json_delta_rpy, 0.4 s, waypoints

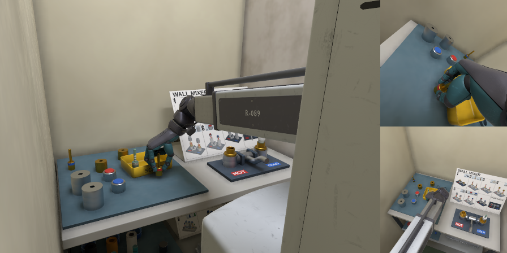R 644 112 49, 0 0 -100, 27 96 0, 17, tips 15 31 122, 23 62 122, 7 65 122, -8 30 73, -17 31 64. Base. Camera -147 353 433, 88 -39 -28, -40 -92 2

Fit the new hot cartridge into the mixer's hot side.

{"arm": {"position": {"x": -0.7, "y": -39.2, "z": 41.6}, "rotation": {"roll": -0.1, "pitch": -0.1, "yaw": -4.1}, "grip": 0.02, "thumb": {"thumb_x": 1.0, "thumb_y": 9.7, "thumb_z": -3.2}, "index": {"index_x": -1.0, "index_y": -5.6, "index_z": -1.0}, "middle": {"middle_x": -1.0, "middle_y": -5.0, "middle_z": -1.7}, "ring": {"ring_x": 0.1, "ring_y": -1.6, "ring_z": -6.1}, "little": {"little_x": 1.1, "little_y": 0.0, "little_z": -5.2}}}
